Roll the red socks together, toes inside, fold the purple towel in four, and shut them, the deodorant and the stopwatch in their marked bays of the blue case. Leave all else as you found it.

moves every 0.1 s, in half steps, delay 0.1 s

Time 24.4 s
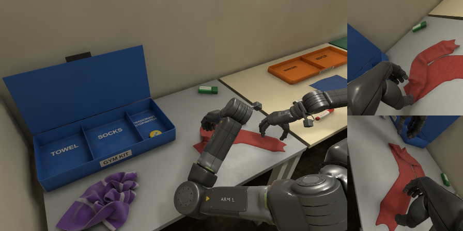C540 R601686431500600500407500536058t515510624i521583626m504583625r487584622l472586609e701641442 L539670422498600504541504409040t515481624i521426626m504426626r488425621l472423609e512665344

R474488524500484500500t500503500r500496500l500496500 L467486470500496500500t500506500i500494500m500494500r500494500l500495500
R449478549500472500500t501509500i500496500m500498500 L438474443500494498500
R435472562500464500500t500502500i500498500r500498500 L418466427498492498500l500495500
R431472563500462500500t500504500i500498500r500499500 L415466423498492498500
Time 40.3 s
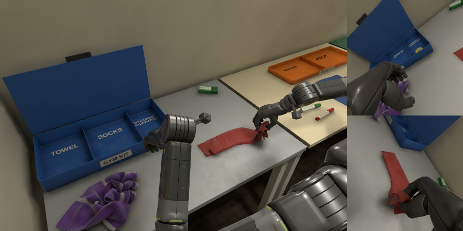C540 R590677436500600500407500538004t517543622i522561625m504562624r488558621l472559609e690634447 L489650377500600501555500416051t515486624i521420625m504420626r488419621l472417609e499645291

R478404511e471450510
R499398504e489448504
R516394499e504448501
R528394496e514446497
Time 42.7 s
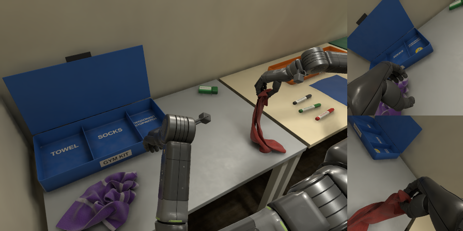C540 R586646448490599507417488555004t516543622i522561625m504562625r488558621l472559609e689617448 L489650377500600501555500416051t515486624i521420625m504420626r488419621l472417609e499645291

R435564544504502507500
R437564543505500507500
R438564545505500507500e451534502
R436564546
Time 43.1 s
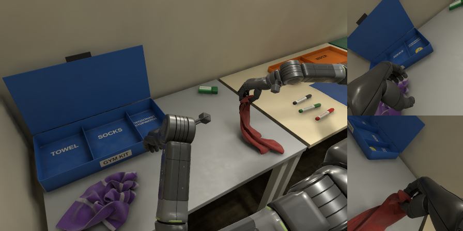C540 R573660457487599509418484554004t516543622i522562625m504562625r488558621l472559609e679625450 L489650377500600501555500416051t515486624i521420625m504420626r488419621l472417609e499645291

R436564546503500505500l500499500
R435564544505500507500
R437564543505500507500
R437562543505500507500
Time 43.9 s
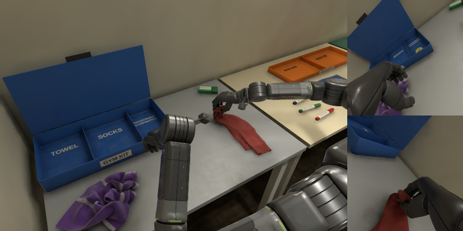C540 R550685473475595517421470553004t516543622i522562625m504562625r488558621l472558609e660641446 L489650377500600500555500416051t515486624i521420625m504420626r488419621l472417609e499645291

R542512485521500533500
R540514486521500533500
R540514486523500532500
R540516486523500534500
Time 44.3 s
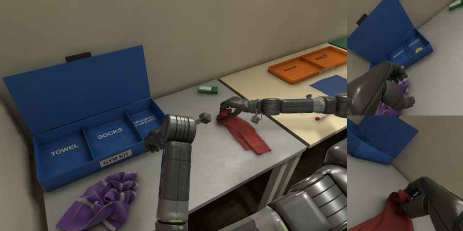C540 R558688470455584530430446546004t516544621i522562625m504563625r488558621l472558609e674655442 L489650377500600501555500416051t515486624i521420625m504420626r488419621l472417609e499645291

R538514488521500533500t502521490r500499500
R527510493512500520500t501513494i498487495m500494497r500501500l500502500
R512502500t499498500i499495498m500498499r500504500l500505500
Rt499488503i499500500m500501500r500506500l500507500
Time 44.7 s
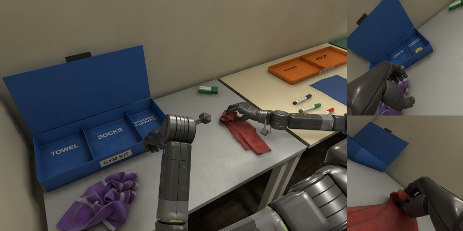C540 R563690469441571539441430539004t516544621i521563626m504563625r488558622l472560609e684671431 L489650377500600501555500416051t515486624i521420625m504420626r488419621l472417609e499645291

Rt499486503i500501500
Rt499488502
Rt500495501
Rt500499500
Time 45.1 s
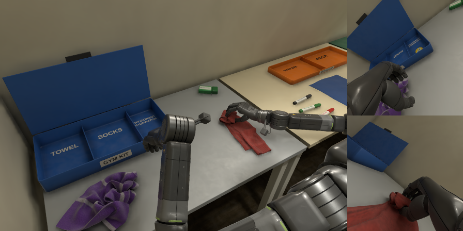C540 R563690469441571539441430539019t515529624i521563625m504564625r488564622l472566609e684672431 L489650377500600501555500416051t515486624i521420625m504420626r488419621l472417609e499645291

Rt500501500
hold
R505498497t500498500i500503500m500503500r500503500l501503500
R520496488t500495500i500506500m500506500r500506500l501506500e518498498
R534490477t500498500i500502500m500502500r500503500l500503500e535492499
R540480474497500495500t500494500i500506500m500506500r500506500l500506500
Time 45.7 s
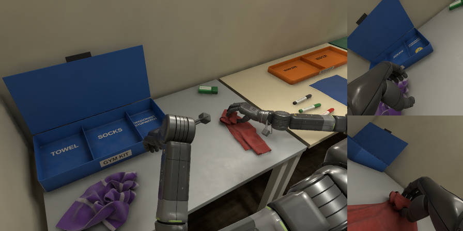C540 R565690468441571539441430539026t515527624i521567625m504568625r487568622l473570609e686671431 L489650377500600501555500416051t515486624i521420625m504420626r488419621l472417609e499645291

R534468477491500487500t500490500i500510500m500510500r500510500l500510500
R518456490485500478500t500489500i500511500m500511500r500511500l500510500
R502452500482500471500t500492500l500507500 L502498500
R489454506480500469500
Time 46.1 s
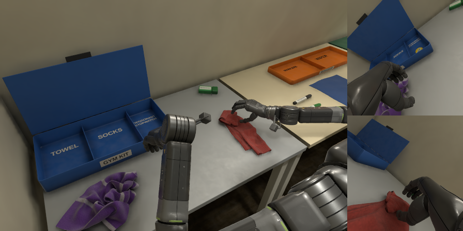C540 R571683464449579534434439544046t515517624i521578625m504578625r487578622l472580609e691662436 L489650377500600501555500416051t515486624i521420625m504420626r488419621l472417609e499645291

R485460509479500467500
R482468512477500468500
R478474515478500470500
R477480517478500470500e437432523
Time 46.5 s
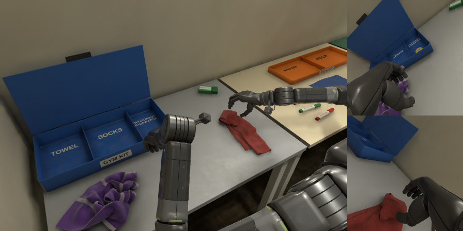C540 R568677466469593521423463551050t515514624i521579625m504579625r487580622l472582609e683645445 L489650377500600501555500416051t515486624i521420625m504420626r488419621l472417609e499645291

R475482517480500469500
R473484518480500469500
R475486515480500471500
R484488509488500482500
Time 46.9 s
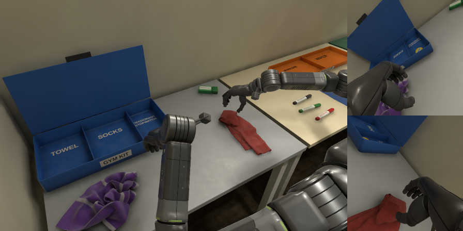C540 R563674469490599507417488555050t515514624i521579625m504579625r487580622l472582609e669633449 L489650377500600501555500416051t515486624i521420625m504420626r488419621l472417609e499645291

hold
hold
hold
R494516509492498489500t500501500i500499500m500499500r500499500l500499500
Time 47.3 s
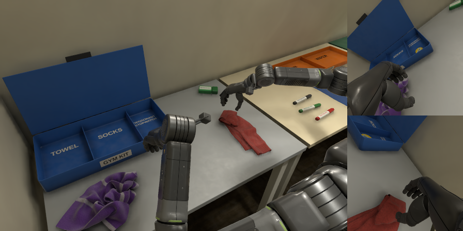C540 R562673470496600504417495555050t515514624i521579625m504579625r487580622l472582609e663630449 L489650377500600501555500416051t515486624i521420625m504420626r488419621l472417609e499645291

R482532520485498478500
R475540526482496471500
R478540525482496473500
R484544520485496478500
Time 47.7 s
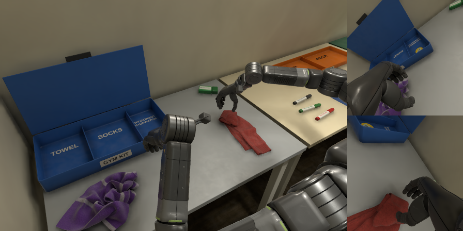C540 R558680474512599493416513553048t515515624i521578625m504579625r487579622l472581609e653630447 L489650377500600500555500416051t515486624i521420625m504420626r488419621l472417609e499645291

R491550514491498485500
R497550507496500491500
R503544504t500503500i500497500m500497500r500497500l500498500
R504528499500500498500t500505500i500495500m500495500r500495500l500496500
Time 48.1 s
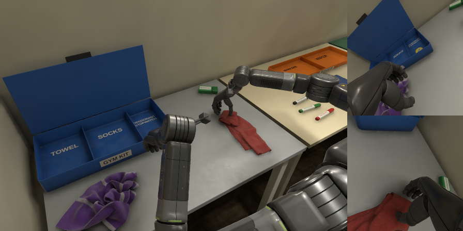C540 R556690476522597487418525551048t515515624i521578625m504578625r487579622l472581609e640633442 L489650377500600501555500416051t515486624i521420625m504420626r488419621l472417609e499645291

R505510497497500496500t500505500i500495500m500495500r500495500l500496500
R507500495497500495500t500504500i500495500m500495500r500495500l500496500
R507498496496500493500t500504500i500495500m500495500r500495500l500496500
R507498496495500493500t500504500i500495500m500495500r500495500l500496500
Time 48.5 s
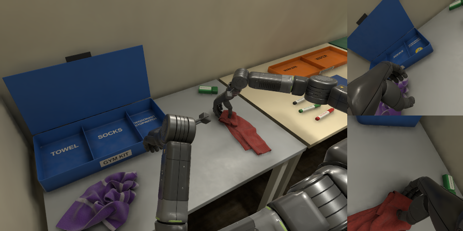C540 R557693475524596485418528550036t515520624i521571625m504572625r487572622l472576609e638634441 L489650377500600501555500416051t515486624i521420625m504420626r488419621l472417609e499645291

R507498496494500491500t500504500i500495500m500495500r500495500l500496500
R507498496494500491500t500505500i500495500m500495500r500495500l500495500
R505498497494500489500t500505500i500495500m500495500r500495500l500495500
R506498499493500487500t500505500i500495500m500495500r500494500l500495500
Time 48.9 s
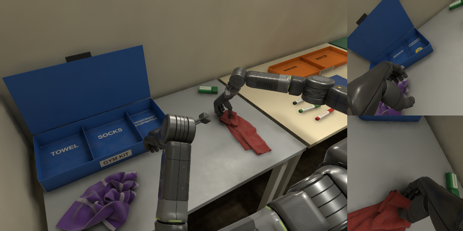C540 R558693475531593481420536549025t515525625i521565625m504566625r487566622l472570609e635633440 L489650377500600501555500416051t515486624i521420625m504420626r488419621l472417609e499645291

R505500497491500485500t500505500i500495500m500495500r500494500l500494500
R507500495491500487500t500505500i500495500m500495500r500494500l500494500
R507500495494500491500t500505500i500494500m500494500r500494500l500494500
R507500496t500506500i500494500m500494500r500494500l500494500
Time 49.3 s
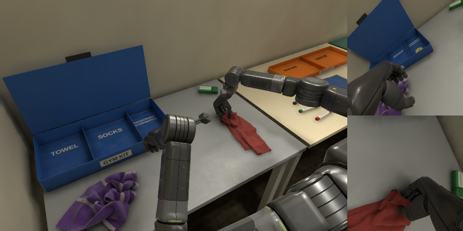C540 R559693474539589476424546547014t515531625i521559626m504559626r487559622l472563609e627632435 L489650377500600501555500416051t515486624i521420625m504420626r488419621l472417609e499645291

Rt500506500i500494500m500494500r500494500l500494500
Rt500507499i500493499m500494499r500494500l501494500
R504498499t500509499i500492499m500493499r500494499l501494500
R507488495505504507500t499504499i500492498m500493499r500495499l500494500
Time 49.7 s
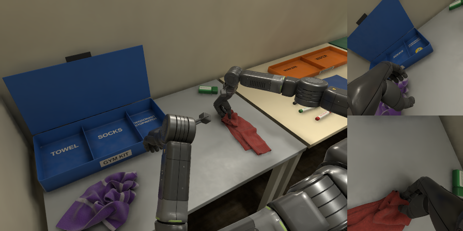C540 R560693474540588475425547546006t516533626i521554626m504554626r487551622l472555610e625632434 L489650377500600501555500416051t515486624i521420625m504420626r488419621l472417609e499645291

R511478492513508516500t500506498i500494498m500495499l500495500e579494549
R516472491516510519500t501519494i499490496m501495497r500498500
R518466486517510523500t502531489i498485494m501493496
R517460482520512529500t504538483i498481491m501490494
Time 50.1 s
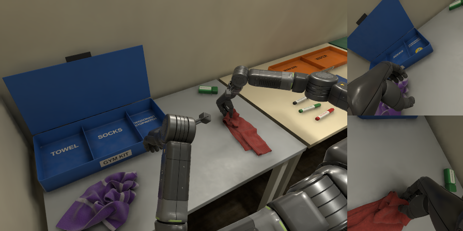C540 R561689473530594482423535554004t515533626i521552626m503551626r487548622l472550610e638631442 L489650378500600501555500416051t515486624i521420625m504420626r488419621l472417609e499645291

R518460480522514530500
R518464480522514530500
R518472478522512528500i499479491
R520478478524512528500
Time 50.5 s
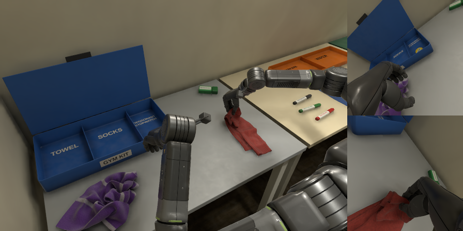C540 R564682470508600496424509565002t515536625i520554626m501552626r487547622l472549610e656630448 L489650377500600501555500416051t515486624i521420625m504420626r488419621l472417609e499645291

R520488476526512527500
R522496475526512527500
R522504475526512527500
R524510475528512527500
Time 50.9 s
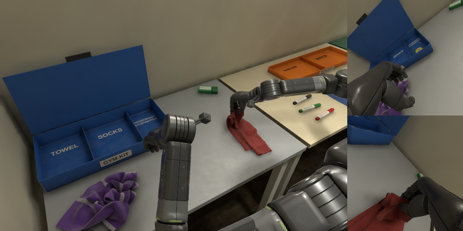C540 R567680466489598514431482570001t516537625i523553627m501552626r487547622l472549610e668633449 L489650377500600501555500416051t515486624i521420625m504420626r488419621l472417609e499645291

R523516473529512525500t503534484
R523520473529512525500e524548487
R525520474529512525500
R525520473529512525500
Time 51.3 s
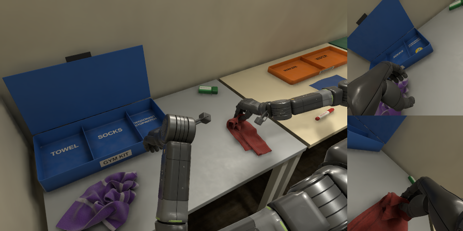C540 R571684461474590535442456569001t516537625i523554627m501552626r487547622l472549610e675643447 L489650377500600501555500416051t515486624i521420625m504420626r488419621l472417609e499645291

R523522473529512525500
R522522475529510525500
R515514483520506516500t502526489i497485494m503493496r500503500l499503500
Rt500509496i498498497m503502497r500507500l499508500
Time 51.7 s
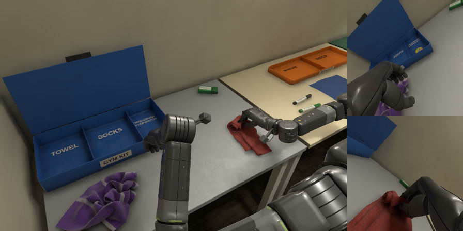C540 R575688456463576554457435562001t516537625i523554627m501552627r487547622l472549610e678654442 L489650377500600501555500416051t515486624i521420625m504420626r488419621l472417609e499645291

Rt500495499i498507499m501510499r499518502l500513500
Rt499492500i499510500m501510499r500513501l501513500
Rt499491501i500508499m501508500r501507499l501506499
Ri500504499m501503500r501502499l500504500
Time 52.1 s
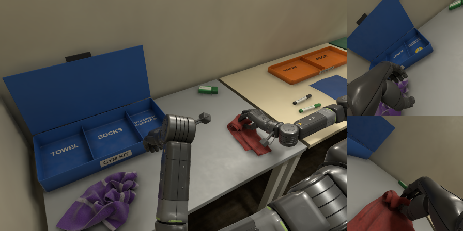C540 R575688456462575555458433561015t515532624i521563626m503563625r487563623l472563610e678657441 L489650377500600501555500416051t515486624i521420625m504420626r488419621l472417609e499645291

Rt500499500i500500499r500501499
Ri500499500m500499500l500502500
hold
Ri500499500
hold
R504498497t500498500i500502500m500502500r500503500l500503500
R515496483t500494500i500506500m500506500r500506500l500506500e504500501
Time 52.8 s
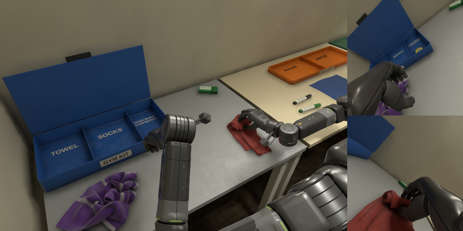C540 R575688456463575555457433561019t515530624i521564625m504564625r487564621l472566609e678656441 L489650377500600501555500416051t515486624i521420625m504420626r488419621l472417609e499645291

R525492464t500498500i500502500m500502500r500502500l500502500e510500500
R529478462493500495500t500494500i500506500m500506500r500506500l500506500
R522462469484500489500t500490500i500510500m500510500r500510500l500510500
R510452488474502483500t500488500i500511500m500511500r500511500
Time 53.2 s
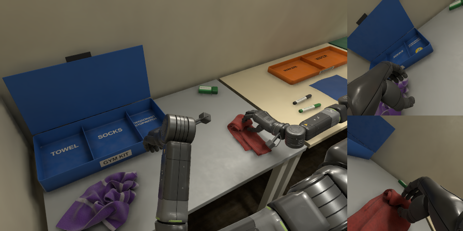C540 R580686450464577552456436564031t515524624i521570625m504570625r487570621l472572609e680656442 L489650377500600501555500416051t515486624i521420625m504420626r488419621l472417609e499645291

R498448502469500480500l500507500
R491450514467500476500i500503500e478442525
R488460521467500476500e476442521
R483468528465500477500e471448516
